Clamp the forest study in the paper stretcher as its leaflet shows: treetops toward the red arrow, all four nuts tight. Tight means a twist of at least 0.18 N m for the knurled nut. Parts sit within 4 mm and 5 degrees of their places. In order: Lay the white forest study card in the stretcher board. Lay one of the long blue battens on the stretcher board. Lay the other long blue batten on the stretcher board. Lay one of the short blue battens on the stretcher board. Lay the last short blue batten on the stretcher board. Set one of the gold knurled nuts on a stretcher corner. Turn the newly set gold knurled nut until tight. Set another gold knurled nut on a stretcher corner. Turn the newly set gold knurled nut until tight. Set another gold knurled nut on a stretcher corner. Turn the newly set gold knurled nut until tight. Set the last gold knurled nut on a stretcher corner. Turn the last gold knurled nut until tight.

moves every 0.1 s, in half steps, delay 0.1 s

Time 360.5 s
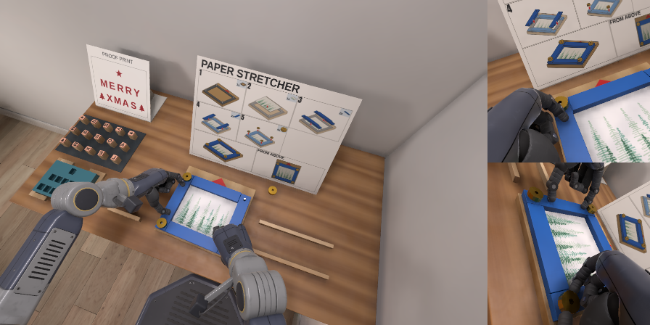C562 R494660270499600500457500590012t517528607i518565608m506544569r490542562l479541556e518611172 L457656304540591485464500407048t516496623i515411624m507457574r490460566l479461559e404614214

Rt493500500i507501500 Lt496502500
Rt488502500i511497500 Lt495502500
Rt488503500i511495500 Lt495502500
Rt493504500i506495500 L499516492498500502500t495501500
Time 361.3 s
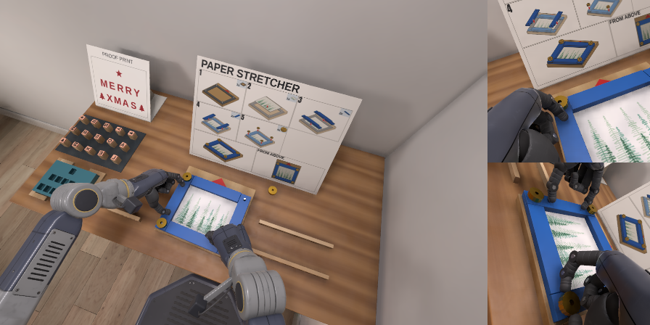C562 R493660270499600500457500590005t505532607i529560607m506544569r490542562l479541556e518611172 L457656304540591485464500407047t516495623i515410624m507457574r490460566l479461559e404614214

Ri497496498
Rt507504498i496496498
Rt507503498i495497498 Li500502500
Rt508503497i494497497
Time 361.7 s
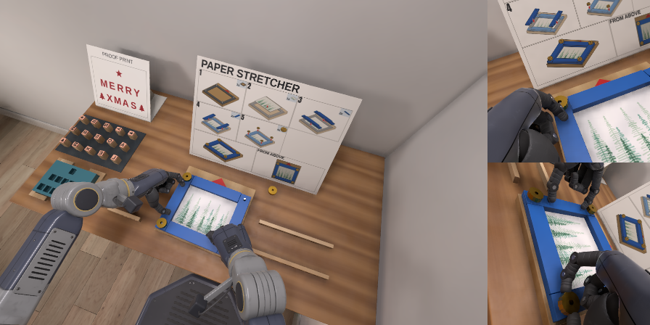C562 R494660270500600500457500590005t507532607i528560608m506544569r490542562l479541556e518611172 L457656304539591484464500407047t516495623i515410624m507457574r490460566l479461559e405614214

Rt509503497i494496497
Rt508503497i494495497
Rt507503497 Li500502501
hold
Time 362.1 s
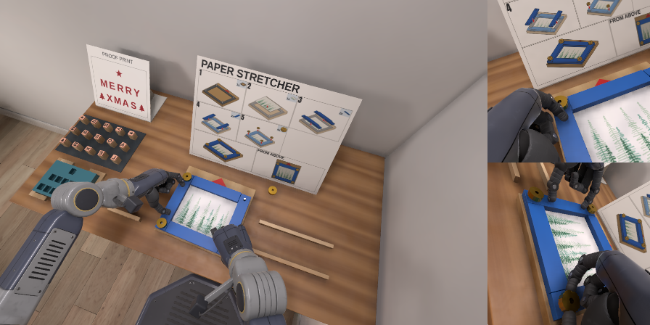C562 R494660270499600500457500590009t514531608i521565608m506544569r490542562l479541556e518611171 L457656304539591484464500407047t516495623i515410624m507457574r490460566l479461559e405614214

Rt502498499i499501499
Rt501496499i499504499
Rt500496499i501503499
Rt496498500i505502500
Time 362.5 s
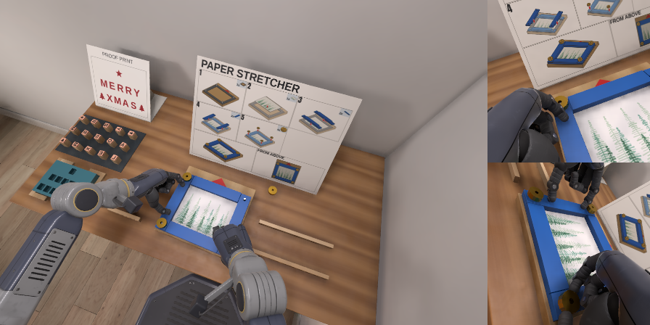C562 R494660270499600500457500590013t517528607i518566607m506544569r490542562l479541556e518611172 L457656304540591485464500407047t516495623i515411624m507457574r490460566l479461559e404614214

Rt490501500i510498500
Rt487503500i512496500
Rt490504500i508495500
Rt496505500i502494500 Lt495502500
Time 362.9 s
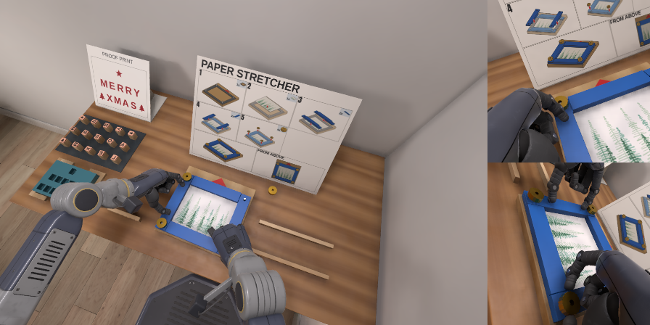C562 R493660270499600500457500590014t508527607i528566607m506544569r490542562l479541556e518611172 L457656304540591485464500407047t516495623i515411624m507457574r490460566l479461559e404614214

Rt502507499i497493499
Rt505509499i495492498
Rt506506499 Li500501500
Rt506504499
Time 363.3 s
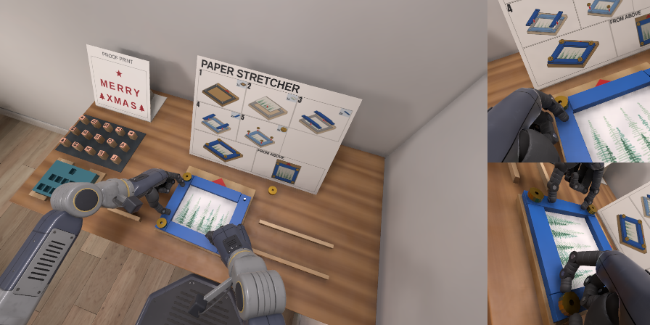C562 R493660270499600500457500590005t505533607i529560607m506544569r490542562l479541556e518611172 L457656304540591485464500407047t517495623i515411624m507457574r490460566l479461559e404614214

Rt507503498i496496498
Rt507503498i495496498
Rt508503498i494497498
Rt508503497i494496497
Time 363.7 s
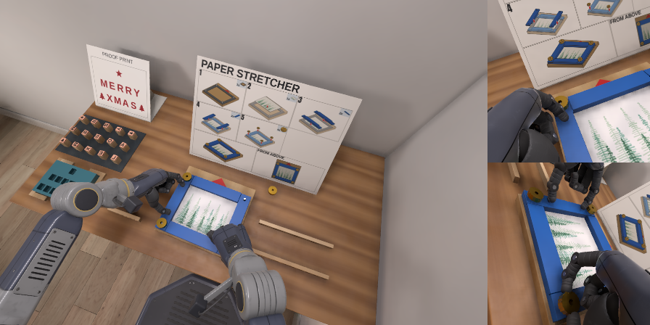C562 R494660270499600500457500590006t508532607i527561608m506544569r490542562l479541556e518611172 L457656304540591485464500407047t517495623i515411624m507457574r490460566l479461559e404614214

Rt508503497i494495497
Rt508504497
Rt506504497i497493497
Rt503504497i499494497
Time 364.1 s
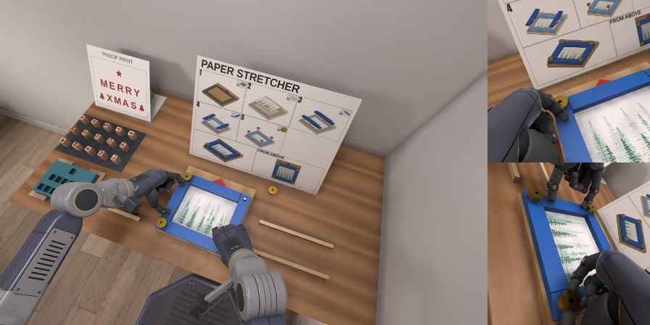C562 R494660270499600500457500590009t515530608i519565608m506544569r490542562l479541556e518611172 L457656304539591485464500407047t517495623i515411624m507457574r490460566l479461559e405614214

Rt501501498i500498498 Li499501499
Rt500497499i500503499
Rt501496500i500504500
Lt495503500
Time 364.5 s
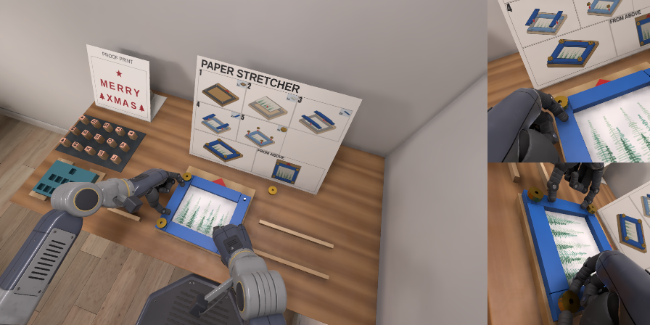C562 R494660270499600500457500590012t517528607i518565607m506544569r490542562l479541556e518611172 L457656304539591484464500407046t517495623i515411623m507457574r490460566l479461559e405614214

Li500500501
hold
hold
Rm500500501 Lt494503500
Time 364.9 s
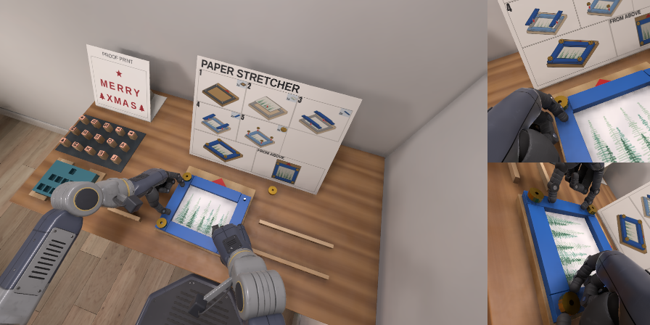C562 R493660270499600500457500590016t518525607i518568607m506544569r490542562l479541556e518611172 L457656304539591484464500407046t517495624i515412624m507457574r490460566l479461559e405614214

Rt499499499i499501500m500499504r500500502l500499501
Rm500499505l500500502
Rt500505499i500496500r500498503l500498503 Li500499500
Rt500505500 Lt494504500
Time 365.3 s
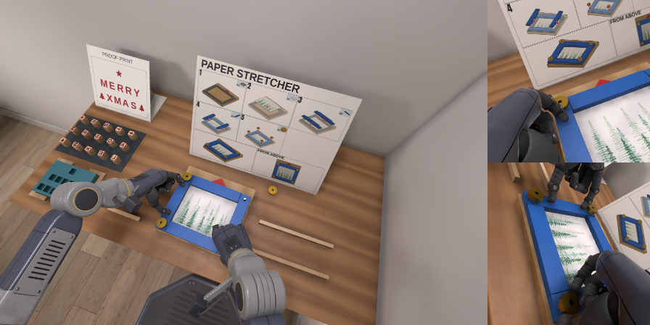C562 R493660270499600500457500590017t517524606i517569608m506543574r490542564l478541557e518611172 L457656304540591484464500407046t517495624i515412624m507457574r490460566l479461559e404614214

Ri500495500
Rt500498500i501495500
Rt500499499i500499499
Rt500502498i500497498m500500498r500501498l501501498 Lt494505499
Rt500505498i500497498m500500497r500500497 Li500498500
Ri501496499m500500497r500500497l501501497
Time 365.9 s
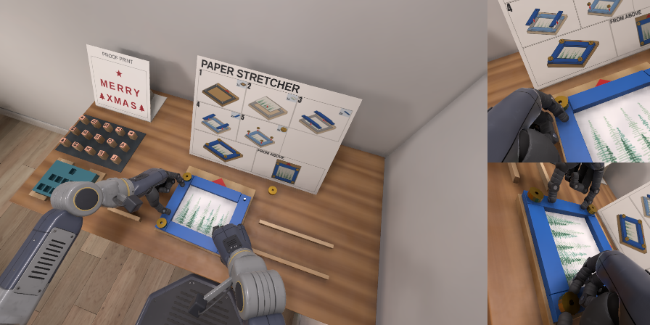C562 R493660270499600500457500590012t517527606i518564607m506543573r490540565l479539558e518611172 L457656304539591484464500407046t517495624i515412624m507457574r490460566l479461559e405614214

Rm500500497r500500497
Rt501504499i501495498m500500497r500500497l500500498
Rm500500497r500500497l500500498
Rt500503499m500500497r500500497l500500498
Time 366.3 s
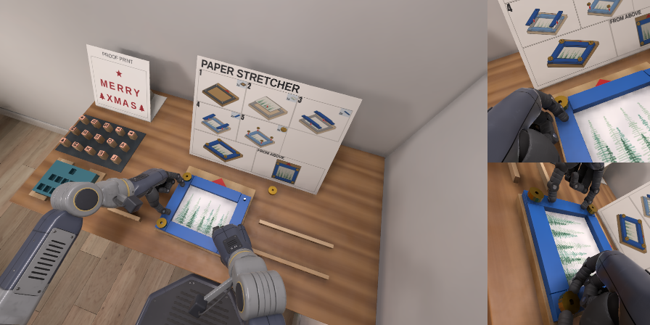C562 R494660270499600500457500590010t518529606i518564608m506543569r490540561l479540555e518611172 L457656304539591484464500407047t517495624i515411624m507457574r490460566l479461559e405614214

Lt494505500
Rm500500497r500501497l500501498
Li499498500
Rm500500497l500501498
Lt494505499
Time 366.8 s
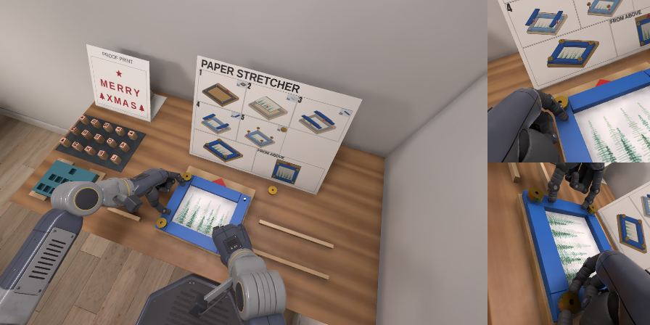C562 R494660270499600500457500590010t518529606i518564608m506543565r490541558l478541553e518611172 L457656304539591484464499407047t517496624i515410624m507457574r490460566l479461559e405614215

Rm500501498r500501499l500501499 Lt494506499
Li500499500
hold
Rr499501499
Lt494506499
hold
Rt501505498m500500501r500500501 Li500500499
Rt500500499i500502500m500500502r500499502l500500501
Rt500497500i500505500m500500503l500499502
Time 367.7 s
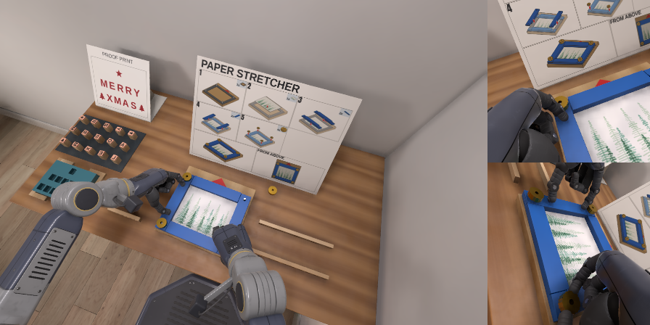C562 R494660270499600500457500590011t518529606i518564608m506544563r490542556l478542551e518611172 L457656304539591484464500407048t516496624i515410624m507457574r490460566l479461559e405614214

Rt497497500i503504500r500499502 Lt494505499i500500501
Rt492499500i508501500m500500502r500500502l501499502
Rt488502500i512497500m500500502r500500502l501500502
Rt488504500i510496500r500500502 Lt495504499
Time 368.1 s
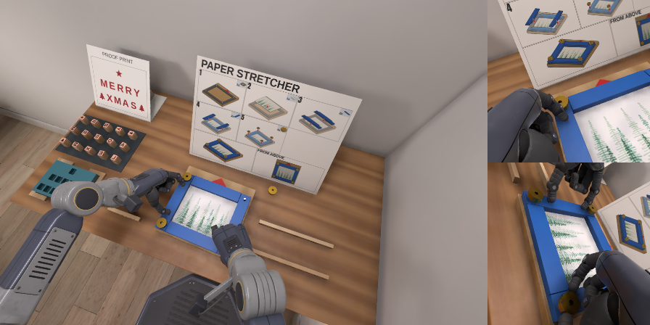C562 R493660271499600500457499590016t515526606i521568608m506544566r490541559l478541553e518611172 L457656304539591484464500407048t517497623i515411624m507457574r490460566l479461559e405614214

Rt493505500i505495500m500500502 Lt495503500i500501500
Rt500506500i499493499r500500501l500500501
Rt505508499i496492498 Lt495502500
Rt507506499i496493498r500500501 Lt494502500
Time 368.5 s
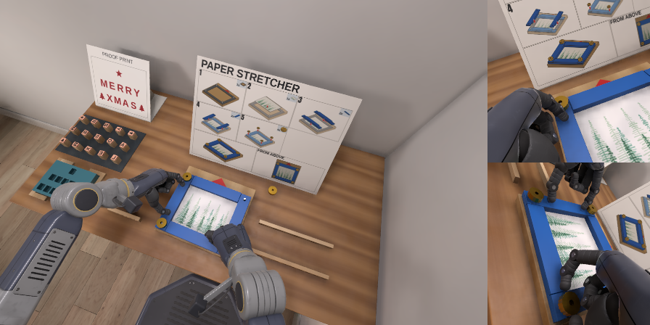C562 R493660270499600500457500590007t504531606i530562608m506544568r490541561l478541555e518611172 L457656304540591485464500407048t517496623i515410624m507457574r490460566l479461559e404614214

Rm500500501 Lt495502499
Ri496496498
Rt506504498i495497498 Lt496501499
Rt508503498i494497498l501500501 Lt495501500
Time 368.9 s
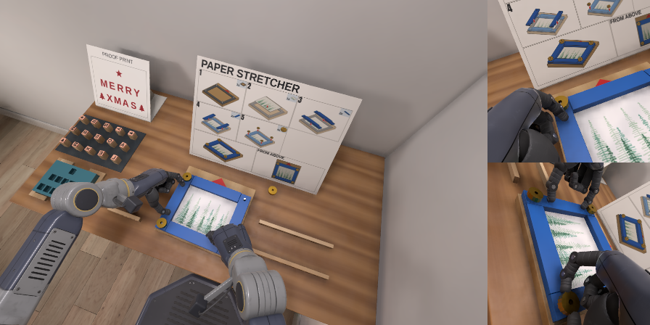C562 R494660270499600500457500590005t507533607i529560608m506544569r490541561l478541555e518611172 L457656304540591485464500407048t517496623i515410624m507457574r490460566l479461559e404614214

Rt509503497i494497497 Lt495500500
Rt509503497i494496497 Lt495499500
Rt509503497i495494497 Lt495499500i500502500
Rt508504497 Li500503500
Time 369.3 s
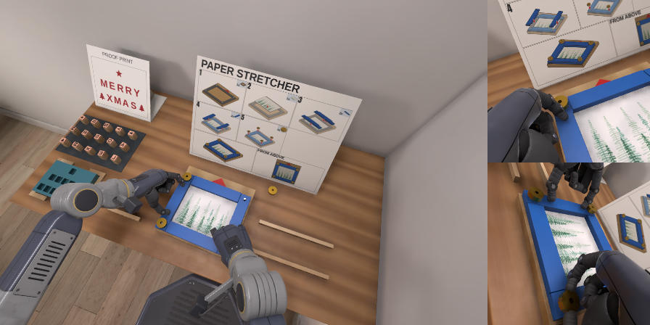C562 R494660270499600500457500590008t512531607i522565608m506544569r490541562l479541556e518611171 L457656304540591485464500407048t516496623i515410624m507457574r490460566l479461559e404614214

Rt504498499i498499500 Lt495498500
Rt502498499i499502500
Rt501497499i499504500 Lt495498500
Rt500498499i501504499r500500501 Li499504500
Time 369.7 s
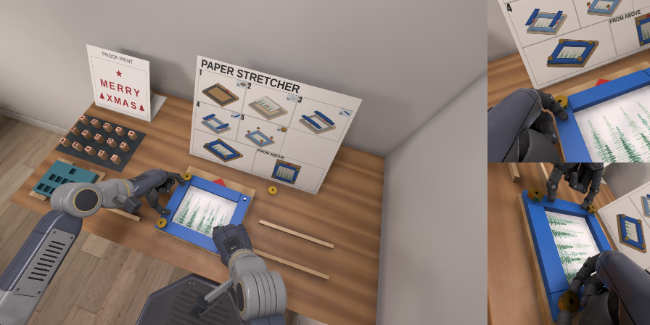C562 R494660270499600500457500590012t518528607i517566608m506544569r490541562l479541556e518611172 L457656304539591484464500407047t516495623i515409624m507457574r490460566l479461559e404614214

Rt494499500i506502500
Rt488501500i511498500
Rt486503500i513495500 Li500504501
Rt490504500i508494500
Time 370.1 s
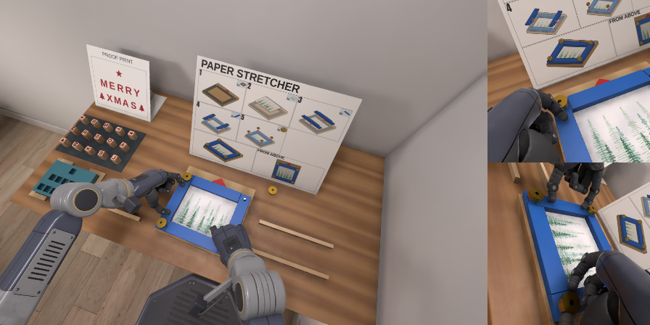C562 R493660270499600500457500590015t513526607i523569608m506544569r490541563l479541556e518611172 L457656304539591484464500407047t516495623i515410624m507457574r490460566l479461559e404614214

Rt497506499i502494499 Lt495499501
Rt503508499i497492498 Li500504501
Rt505508499i495492498
Rt506505499 Li500504500
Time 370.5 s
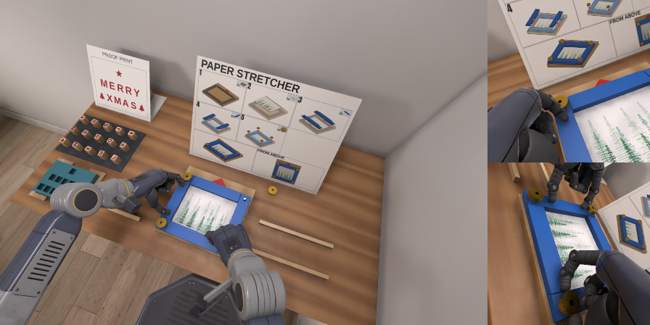C562 R493660270499600500457500590006t505532606i530561607m506544569r490541563l479541556e518611172 L457656304540591485464500407046t516495624i515411624m507457574r490460566l479461559e404614214

Ri496496498 Li500503500
Rt507504498i496497498
Rt507504498i494497498 Li500502500
Rt509503497i494497497 Li500501500
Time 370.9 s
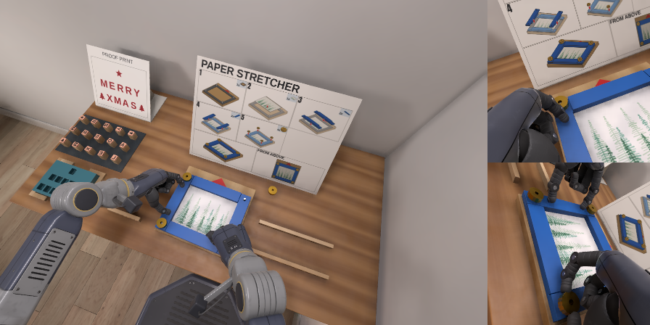C562 R494659270499600500457500590005t507533607i528561608m506544569r490541563l479541556e518611172 L457656304539591484464500407046t516495624i515412624m507457574r490460566l479461559e405614214

Rt509503497i494496497 Lt495499500
Rt509503497i495495497 Lt495500499
Rt507504497i496494497
Rt506504497 Li500500499
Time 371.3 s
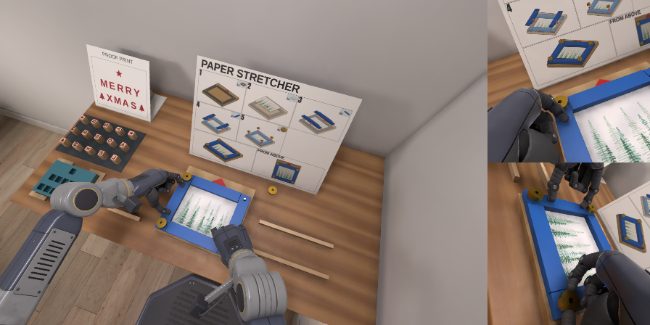C562 R494660270499600500457500590009t515531607i521565608m506544569r490541563l479541556e518611171 L457656304539591484464500407046t516495624i515412624m507457574r490460566l479461559e405614214

Rt502498499i498500500 Lt495500500
Rt502497499i499504500
Rt500497499
Rt496498500i503503500 Lt495501500
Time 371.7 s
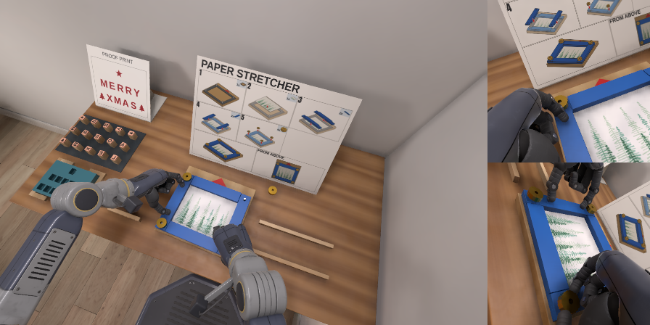C562 R494660270499600500457500590012t519528607i517566608m506544569r490541563l479541556e518611172 L457656304539591484464499407046t516495623i515412623m507457574r490460566l479461559e405614214

Rt490500500i509500500 Li500500501
Rt486502500i513496500 Li499499501
Rt488504500i511495500
Rt494505500i504494499
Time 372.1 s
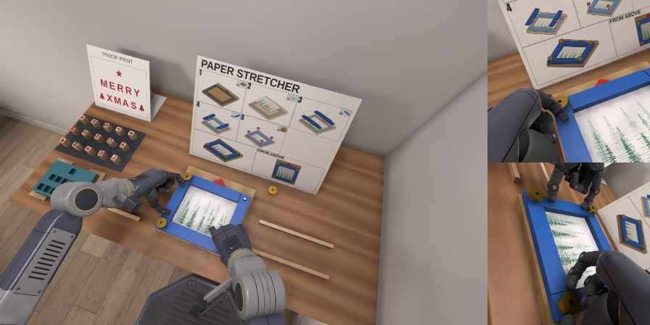C562 R493660270499600500457500590014t510527606i526568608m506544569r490541563l479541556e518611172 L457656304539591484464500407046t517495623i515412624m507457574r490460566l479461559e404614214

Rt501507499i499493498 Lt494502500
Rt505508499i495492498 Lt495502500
Rt506506499 Li500498500
hold
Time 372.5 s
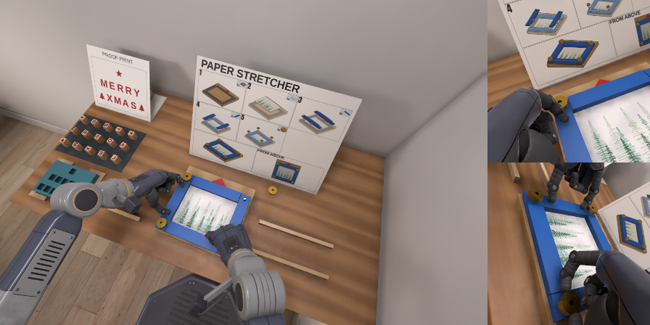C562 R494660270499600500457500590005t505533606i529560607m506544569r490541563l479541556e518611172 L457656304540591485464500407046t516495623i515412624m507457574r490460566l479461559e404614214

Rt506504498i496496498 Lt495503500i500497500
Rt507504498i495496498
Rt508503498i494497498 Li499497500
Rt509503497i494496497
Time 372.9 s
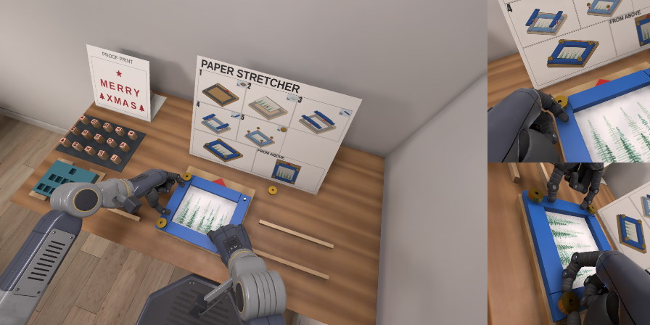C562 R494660270499600500457500590005t507533607i527562608m506544569r490541563l479541556e518611172 L457656304540591484464500407046t516495624i515411624m507457574r490460566l479461559e404614214

Rt509503497i494495497
Rt508504497 Lt495504500
Rt507504497i498493497
Rt504498499i499499499 Li500498499
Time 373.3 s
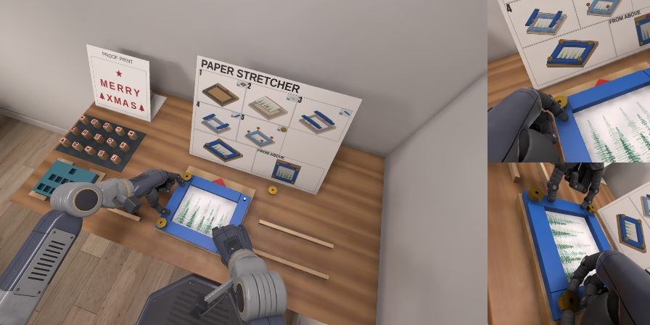C562 R494660270499600500457499590009t515531607i519565608m506544569r490541563l479541556e518611171 L457656304539591484464500407047t516495624i515411624m507457574r490460566l479461559e405614214

Rt503497499i499502500
Rt502497499i499504500
Rt498498499i501504499 Li499500500
Rt492500500i506501500 Li500501500
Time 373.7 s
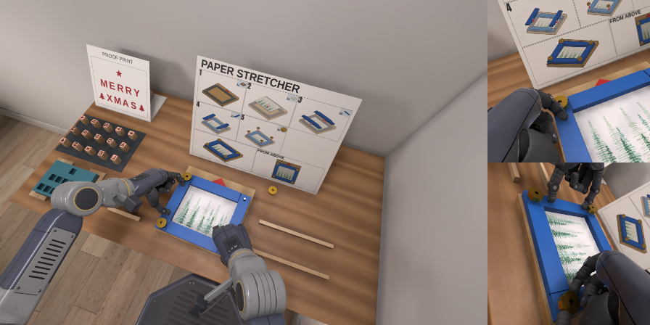C562 R494660270499600500457500590014t519527607i517567608m506544569r490541563l479541556e518611172 L457656304539591484464499407048t517496624i515409623m507457574r490460566l479461559e405614215

Rt487502500i512498500
Rt486503500i512495500
Rt491504500i507495500 Li500501501
Rt499506500i501493499
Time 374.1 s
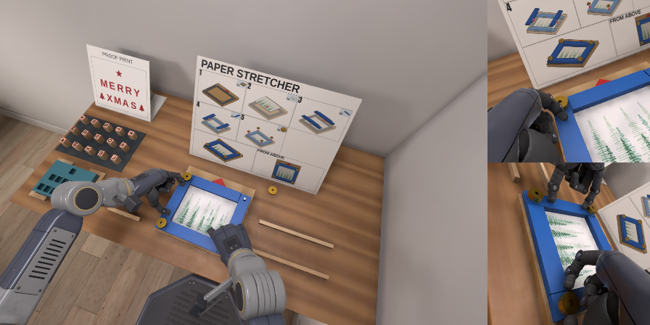C562 R493660270499600500457500590013t507528606i529566608m506544569r490541563l479541556e518611172 L457656304539591484464499407048t517496624i515410623m507457574r490460566l479461559e405614215

Rt504508499i496492498 Li500501501
Rt505508499i495492498
Rt505505498i496495498 Li500501500
Rt506504498i496496498
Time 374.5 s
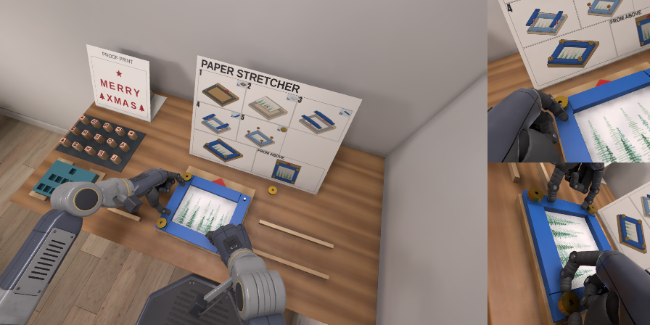C562 R494660270499600500457500590004t505533607i529560607m506544569r490541563l479541556e518611172 L457656304540591484464500407048t517496624i515410624m507457574r490460566l479461559e405614214

Rt507503498
Rt508503498i495497497 Lt495503499i500502500
Rt509503497i494496497
Rt510503497i494496497
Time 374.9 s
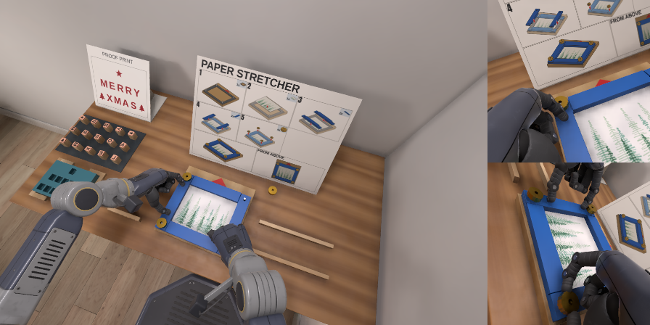C562 R494660270499600500457500590006t508533607i527562608m506544569r490541563l479541556e518611172 L457656304539591484464500407048t517496624i515410624m507457574r490460566l479461559e405614214

Rt509503497i494495497 Lt494502500
Rt508503497
Rt507504497i498493498
Rt504497499i499501500 Li500502500
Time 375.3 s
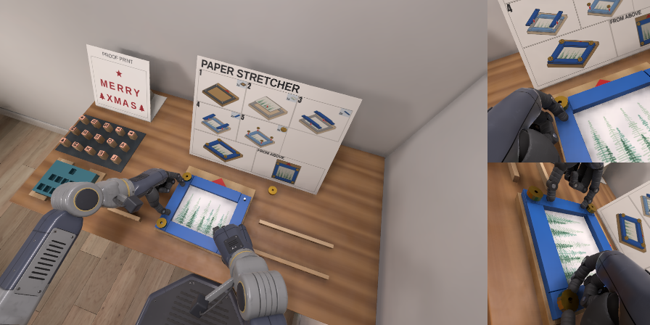C562 R494660270499600500457500590009t515531607i518565608m506544569r490541563l479541556e518611172 L457656304539591484464500407048t516497624i515410624m507457574r490460566l479461559e405614214

Rt503496499i499504500 Lt495502500
hold
Rt496498500i504502500
Rt489501500i510499500
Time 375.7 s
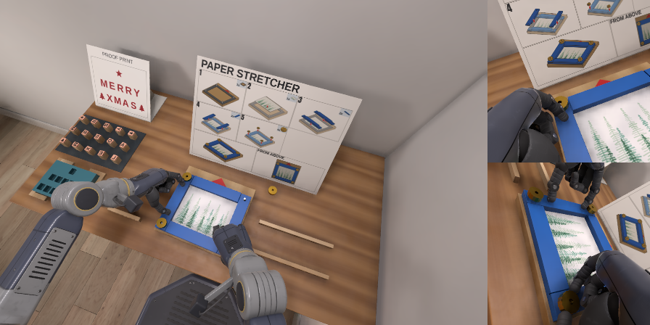C562 R494660270499600500457500590015t519527606i517568608m506544569r490541563l479541556e518611172 L457656304539591484464500407048t516497624i515411624m507457574r490460566l479461559e405614214

Rt485503501i513496500 Li500502500
Rt489504500i510495500
Rt496505500i503494499
Rt502507499i498493498
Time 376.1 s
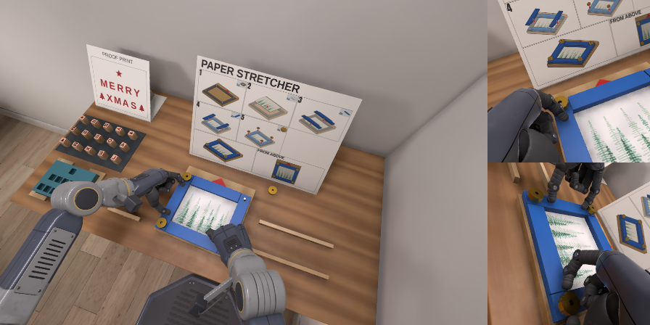C562 R493660270499600500457500590011t505529607i530565608m506544569r490541563l479541556e518611172 L457656304539591484464499407048t517496624i515411624m507457574r490460566l479461559e405614214

Rt505508499i495492498
Rt506506499 Lt495502499
hold
Rt507504498i496496498
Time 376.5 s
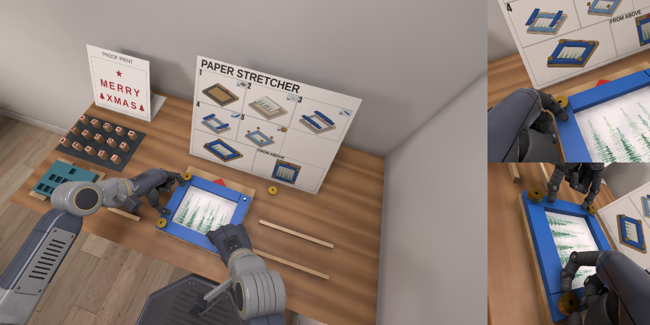C562 R493660270499600500457499590005t505533607i529560608m506544569r490541563l479541556e518611172 L457656304539591484464499407048t517496624i515411624m507457574r490460566l479461559e405614214

Rt508503497i495497497 Lt494501500
Rt509503497i494497497
Rt510502497i494496497
Rt510502498i494495498
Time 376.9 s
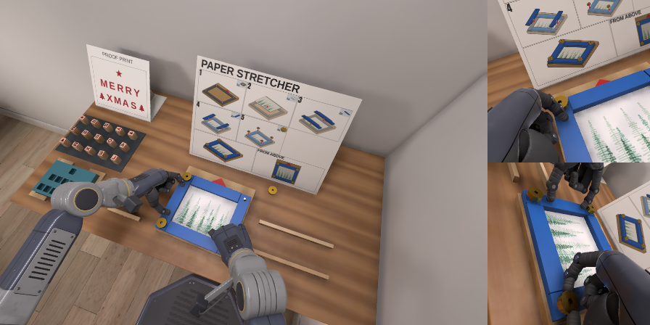C562 R494660271500600500457500590006t508533606i525563608m506544569r490541563l479541556e518611172 L457656304539591484464500407048t516497623i515411624m507457574r490460566l479461559e405614214

Rt510502498 Lt495501500i500502501
hold
Rt506497499i498500499
Rt506496499i499503499
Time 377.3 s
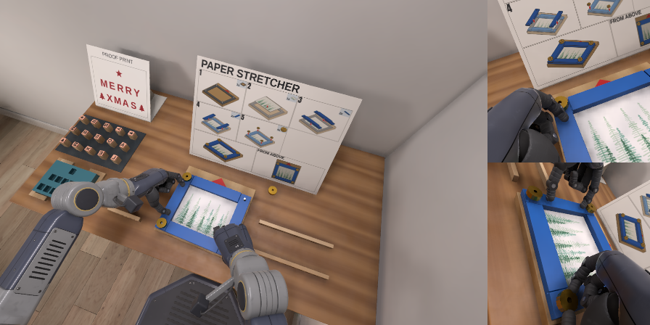C562 R494660271499600500457500590008t514531607i519565608m506544569r490541563l479541556e518611172 L457656304539591485464500407048t516497624i515411624m507457574r490460566l479461559e405614214

Rt505495499i499504499 Lt495500500
Rt499498500i502503500 Li500501500
Rt491500500i507501500
Rt486502500i512497500
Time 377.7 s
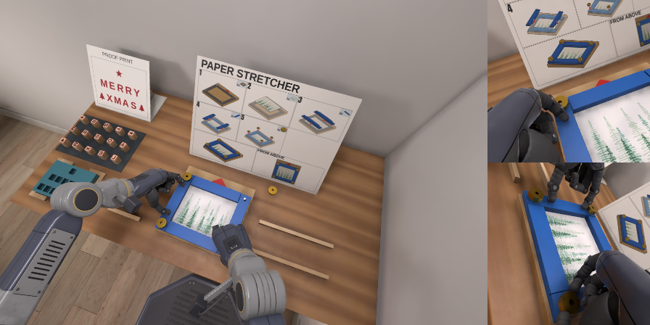C562 R493660270499600500457500590015t519526606i518568607m506544569r490541563l479541556e518611172 L457656304540591485464500407047t517496624i515411625m507457574r490460566l479461559e404614214

Rt486503500i511495500
Rt493505500i506494500
Rt500507499i500493499 Lt495500500
Rt505508499i496492498 Li499501500
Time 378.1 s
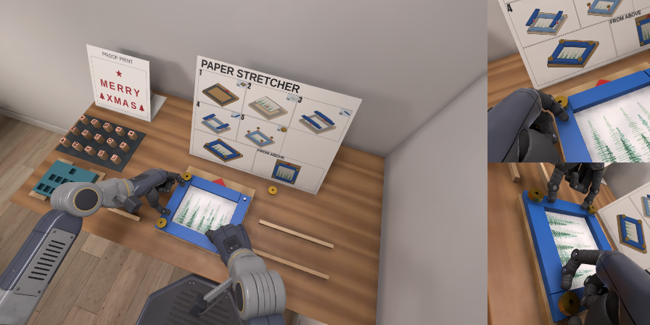C562 R493660270499600500457500590010t503529606i531564608m506544569r490541563l479541556e518611172 L457656304540591484464500407047t516496624i515411624m507457574r490460566l479461559e404614214

Rt506506499
Ri496495498
Rt506504499i496496498 Lt495499500
Rt507503498i495496497 Li499502499
